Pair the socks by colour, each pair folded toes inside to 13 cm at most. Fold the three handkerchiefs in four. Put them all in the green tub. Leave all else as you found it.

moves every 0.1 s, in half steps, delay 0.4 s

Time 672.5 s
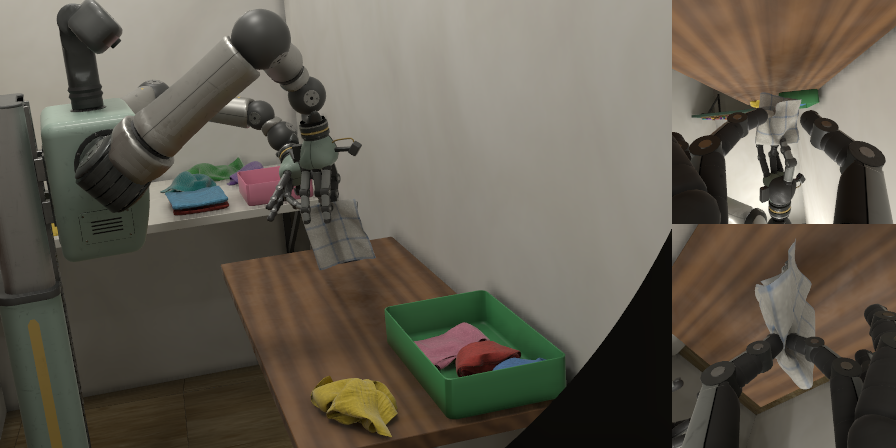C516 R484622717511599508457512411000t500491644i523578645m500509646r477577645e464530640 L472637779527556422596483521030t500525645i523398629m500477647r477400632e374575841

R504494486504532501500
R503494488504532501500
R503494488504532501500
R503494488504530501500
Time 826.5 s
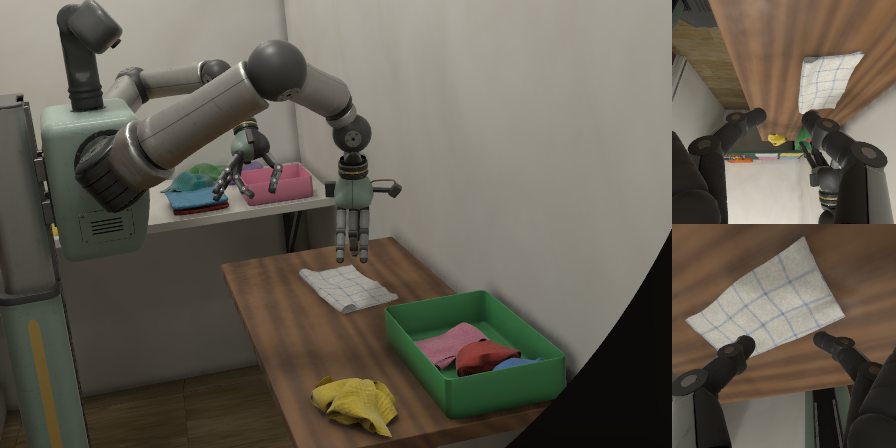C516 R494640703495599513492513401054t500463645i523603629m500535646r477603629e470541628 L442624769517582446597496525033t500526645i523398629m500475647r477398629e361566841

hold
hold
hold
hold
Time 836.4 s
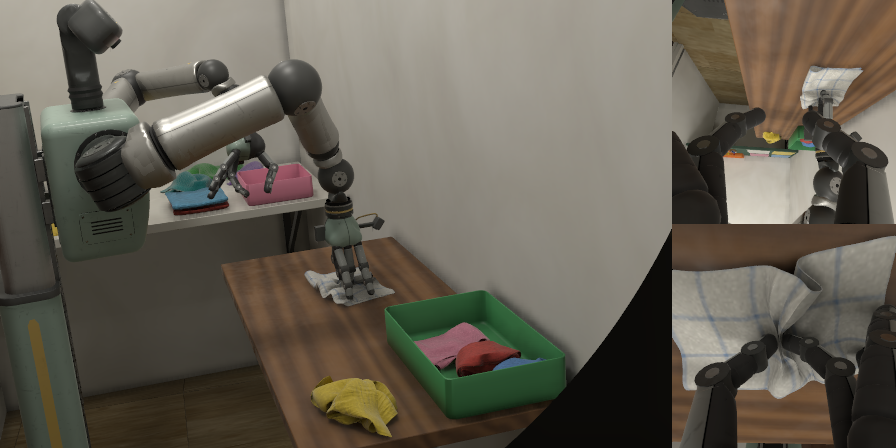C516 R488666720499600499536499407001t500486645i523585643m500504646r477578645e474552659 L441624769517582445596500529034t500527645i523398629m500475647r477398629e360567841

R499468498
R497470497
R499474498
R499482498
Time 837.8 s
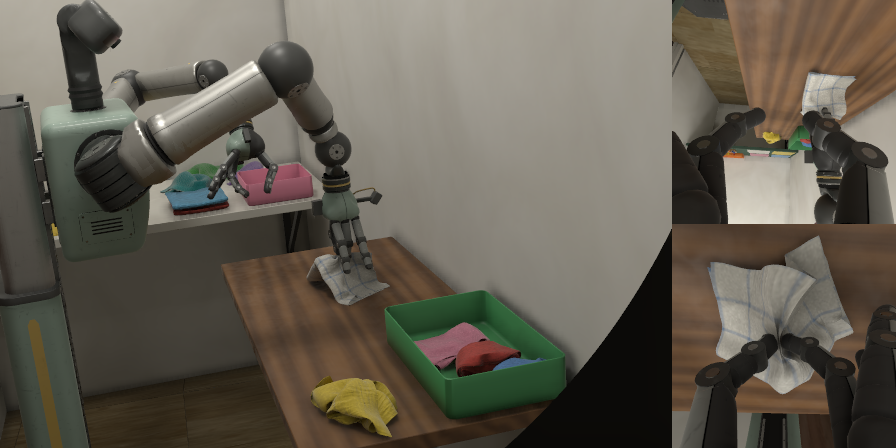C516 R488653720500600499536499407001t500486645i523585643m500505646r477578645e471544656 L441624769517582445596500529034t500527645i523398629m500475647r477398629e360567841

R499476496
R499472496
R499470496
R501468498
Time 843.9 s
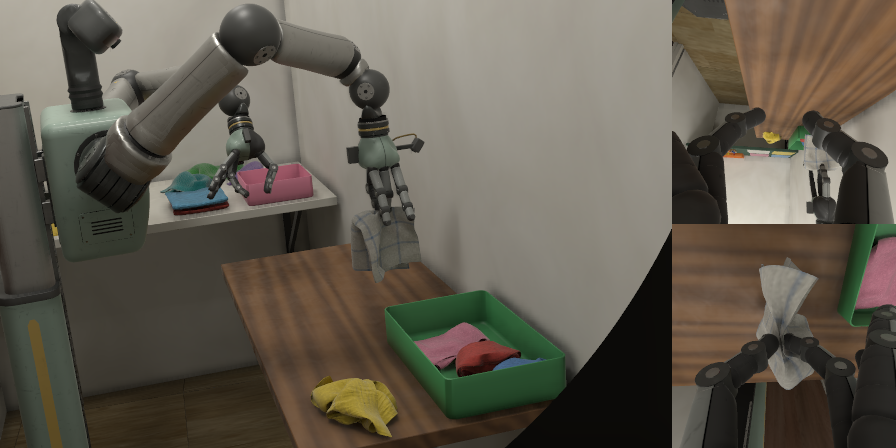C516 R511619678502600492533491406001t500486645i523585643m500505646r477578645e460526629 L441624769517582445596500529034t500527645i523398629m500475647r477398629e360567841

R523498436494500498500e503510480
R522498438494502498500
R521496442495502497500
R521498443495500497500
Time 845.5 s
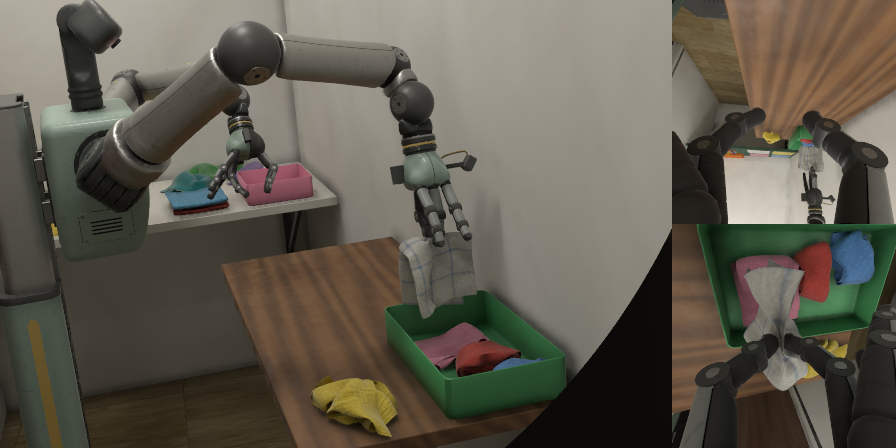C516 R531620628508596474529473408001t500486645i523585643m500505646r477578645e461534614 L441624769517582445596500529034t500527645i523398629m500475647r477398629e360567841

R510506463492502498500
R510506468493502496500
R508506471493500496500m500488494
R507504475492500498500
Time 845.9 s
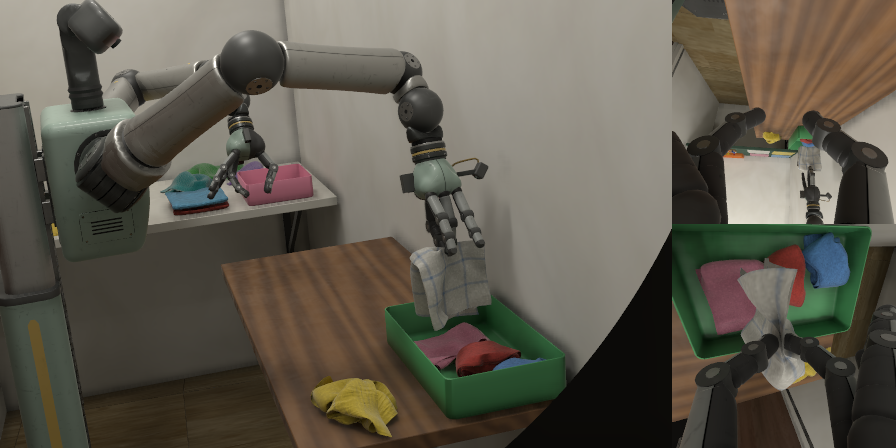C516 R534621618510594468528467410001t500486645i523585642m500505646r477578645e462537612 L441624769517582445596500529034t500527645i523398629m500475647r477398629e360567841

R503506480494500498500
R504506486495502497500
R501506488
R501508488496500499500
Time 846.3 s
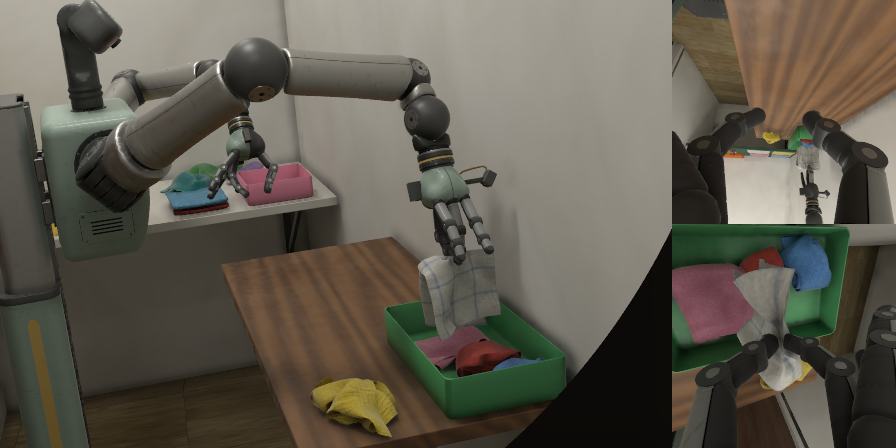C516 R536623611511592463527462412001t500486645i523585642m500505646r477578645e463539611 L441624769517582445596500529034t500527645i523398629m500475647r477398629e360567841

R501508490
R500508492498502499500
R500510492
R500512492498500499500
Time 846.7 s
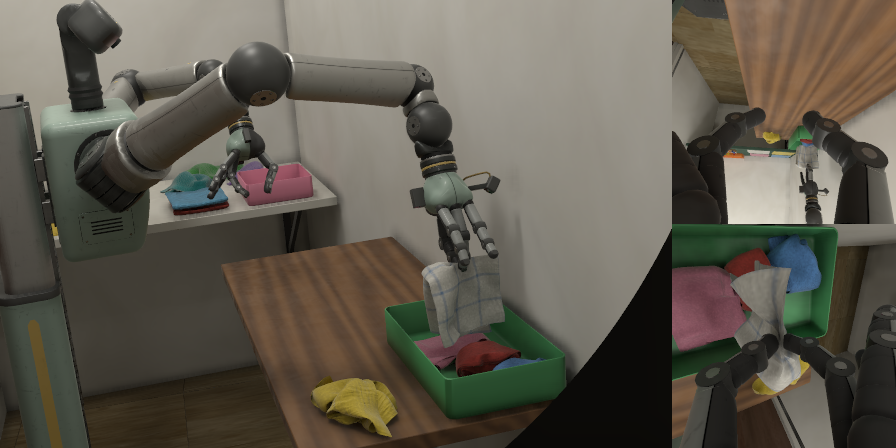C516 R538624608512591460525459413001t500486645i523585642m500505646r477578645e464541610 L441624769517582445596500529034t500527645i523398629m500475647r477398629e360567841

R500510494496500499500
R499510496
R499508498
R499508496499500498500
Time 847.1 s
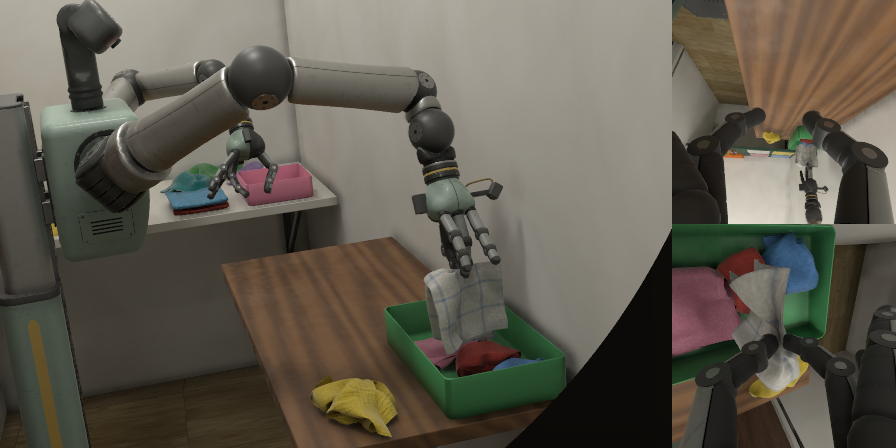C516 R538627606511590459525457413001t500486645i523585642m500505646r477578645e464542610 L441624769517582445596500529034t500527645i523398629m500475647r477398629e360567841

R499508496
R497508497
R498506499
R498506499498502499500
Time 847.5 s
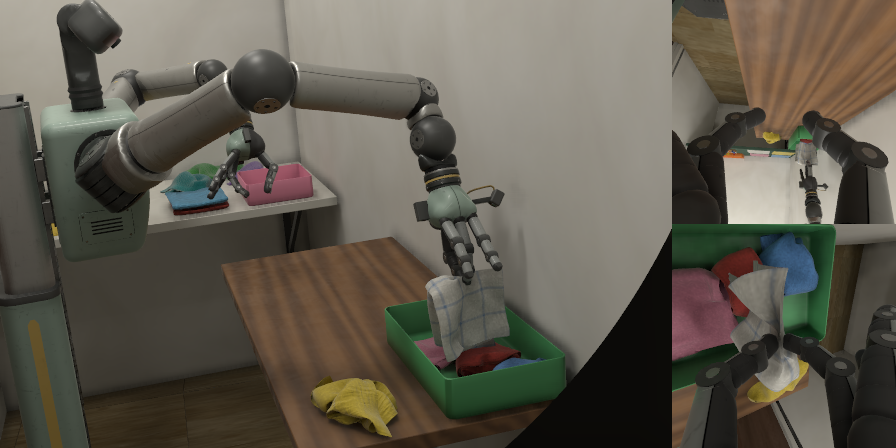C516 R539629605512590457525456414001t500486645i523585642m500505646r477578645e465543610 L441624769517582445596500529034t500527645i523398629m500475647r477398629e360567841

R498504499
R498502499
R498500499
hold
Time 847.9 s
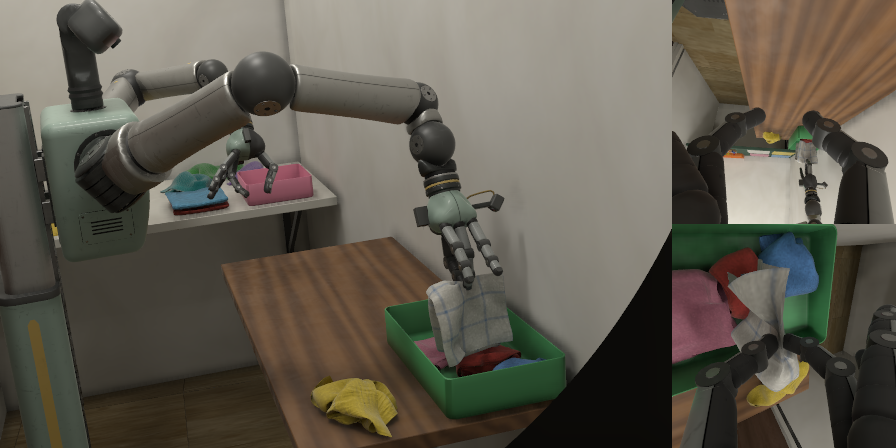C516 R539631605513589457524455414001t500486645i523585642m500505646r477578645e466544610 L441624769517582445596500529034t500527645i523398629m500475647r477398629e360567841

hold
hold
hold
hold
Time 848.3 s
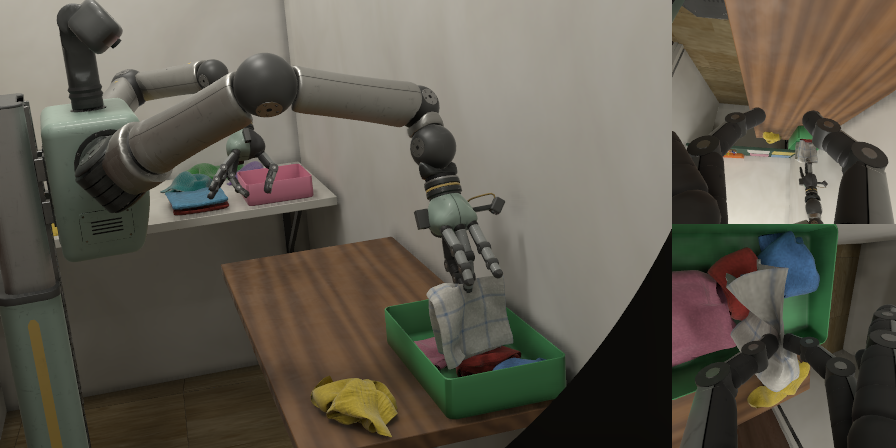C516 R539632605512589456523454414001t500486645i523585642m500505646r477578645e466545610 L441624769517582445596500529034t500527645i523398629m500475647r477398629e360567841

R498504499
R496508499
R496512499i500503498
R496514501
R495514503
R495510505
R493508513502500501500
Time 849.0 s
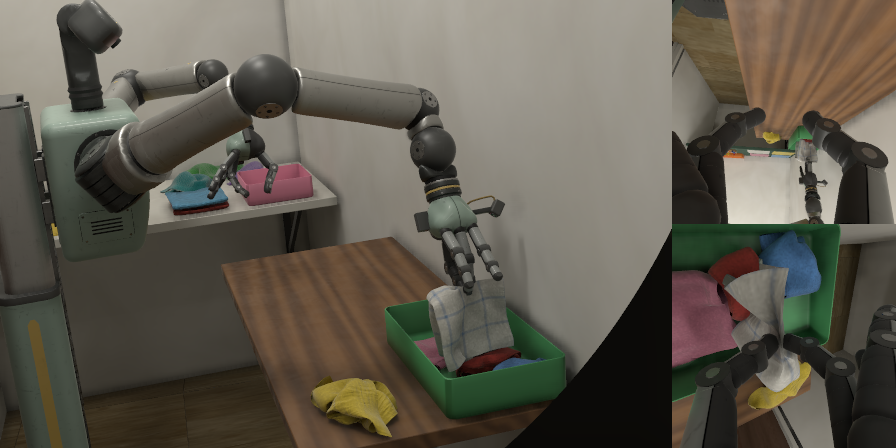C516 R539634605512589456523454414001t500486645i523585642m500505646r477578645e466545610 L441624769517582445596500529034t500527645i523398629m500475647r477398629e360567841

R490506522
R488504530502500501500
R485504533502500501500
R486504531
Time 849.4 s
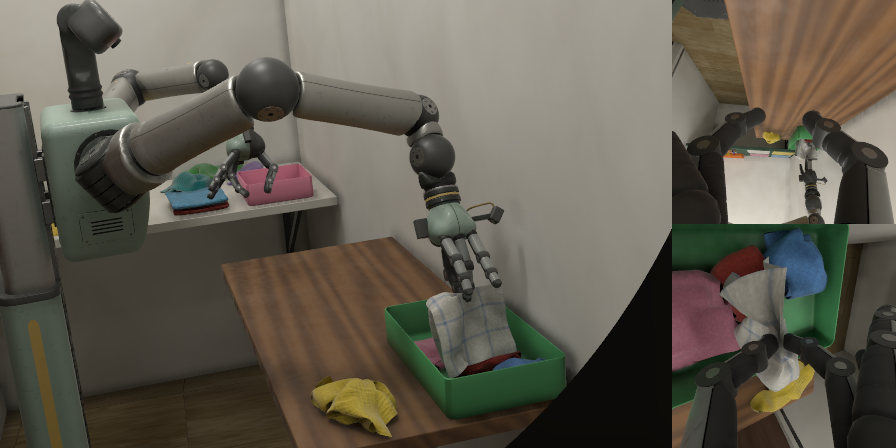C516 R538636606512589456524455414001t500486645i523585642m500505646r477578645e467546610 L441624769517582445596500529034t500527645i523398629m500475647r477398629e360567841

R489504526504500501500
R490506524
R490508522504500501500
R491506518
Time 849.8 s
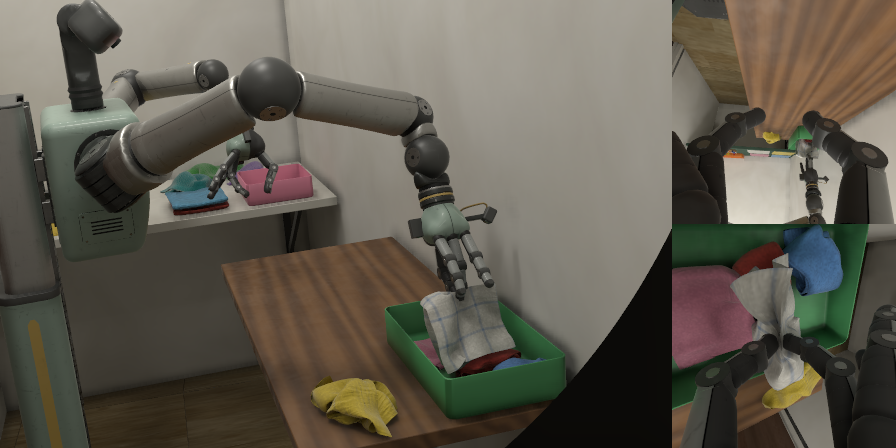C516 R535638613512590457524456414001t500486645i523585642m500505646r477578645e467546612 L441624769517582445596500529034t500527645i523398629m500475647r477398629e360567841

R492506516502500501500
R492504514502500501500
R495502511
R497500505502500501500
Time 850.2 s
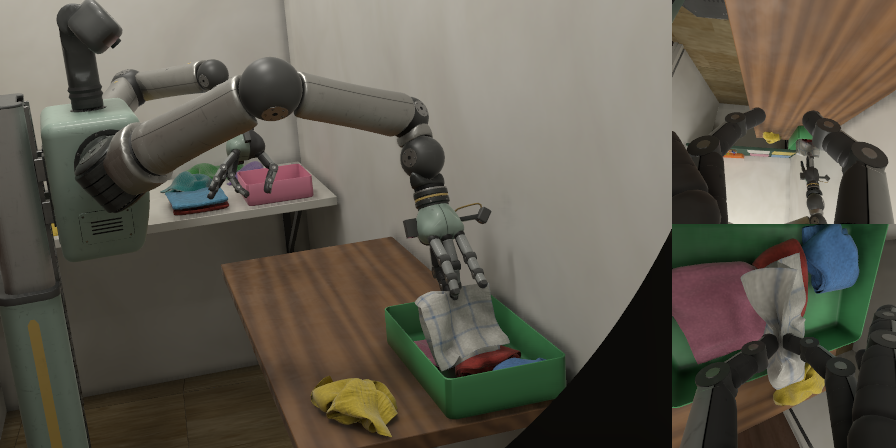C516 R534639618511591459524458413001t500486645i523585642m500505646r477578645e468547612 L441624769517582445596500529034t500527645i523398629m500475647r477398629e360567841

hold
hold
hold
hold
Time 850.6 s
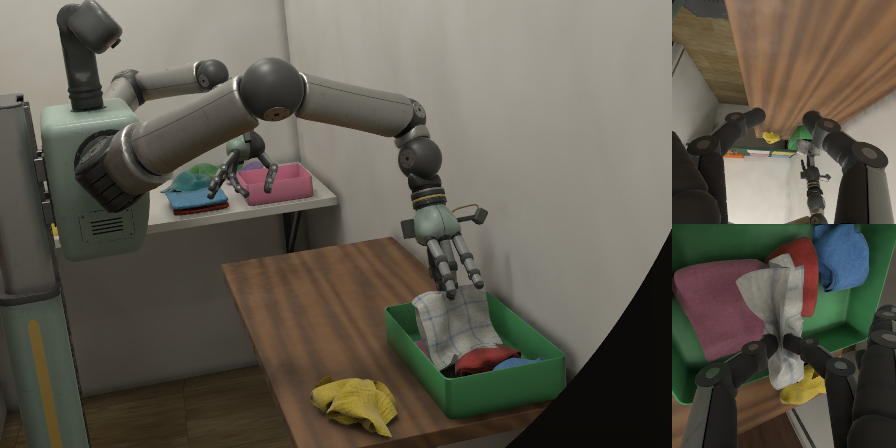C516 R533640620511591460524459412001t500486645i523586642m500505646r477578645e468547613 L441624769517582445596500529034t500527645i523398629m500475647r477398629e360567841

hold
R495500505
R493500513502500501500
R491502518504500501500
R491506520506500502500
R490508522506500502500
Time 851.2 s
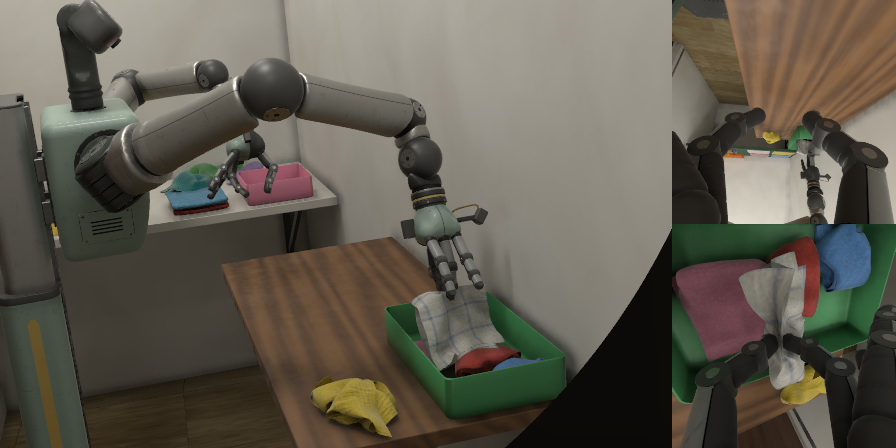C516 R533640620511591461524459412001t500486645i523586642m500505646r477578645e468547613 L441624769517582445596500529034t500527645i523398629m500475647r477398629e360567841

R490510522508500502500
R491514518508500502500
R492520514510500503500
R492526514512500503500
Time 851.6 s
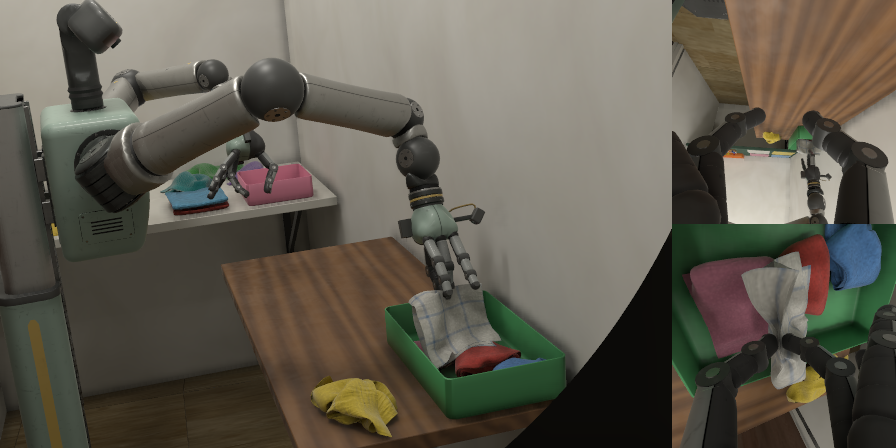C516 R531641625510593463525462411001t500486645i523586642m500505646r477578645e468547613 L441624769517582445596500529034t500527645i523398629m500475647r477398629e360567841

R495530513514500504500
R496532509514500504500
R494534507512500503500
R495532505512500503500
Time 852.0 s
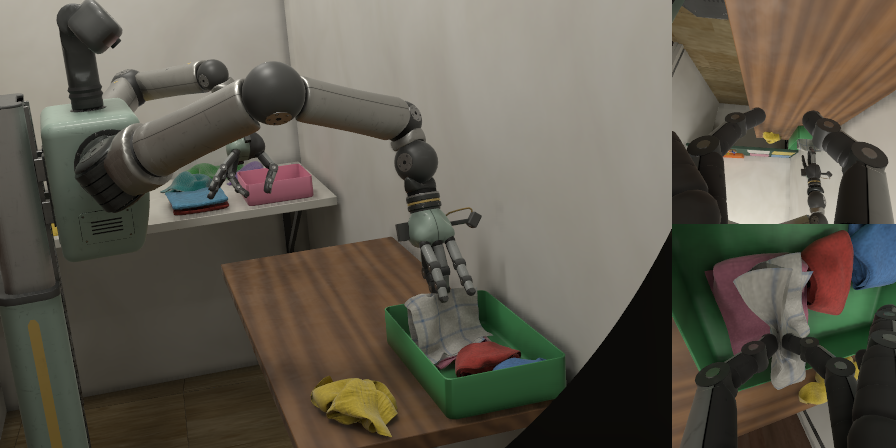C516 R530645629508595469525468409001t500486645i523586642m500505646r477578645e469550612 L441624769517582445596500529034t500527645i523398629m500475647r477398629e360567841

R497530505510500503500
R497526503508500502500
R497522503508500500500
R498518499508500500500
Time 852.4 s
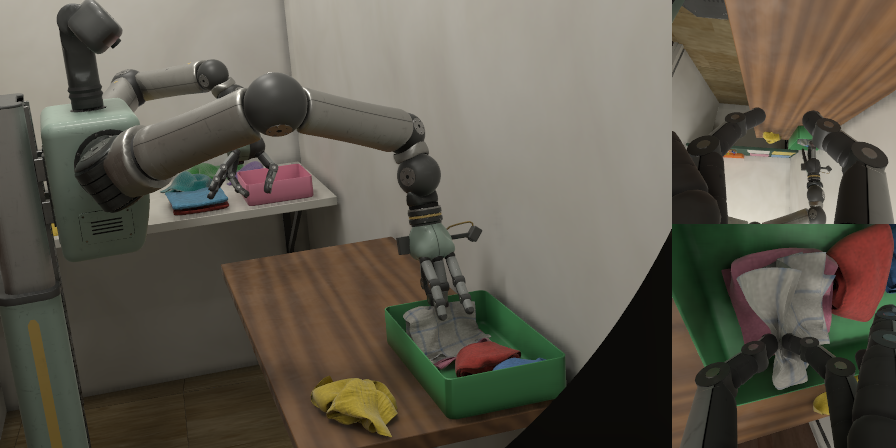C516 R529653631506597478526477406001t500486645i523586642m500505646r477578645e469554609 L441624769517582445596500529034t500527645i523398629m500475647r477398629e360567841

R498516499506500502500
hold
hold
R498498499
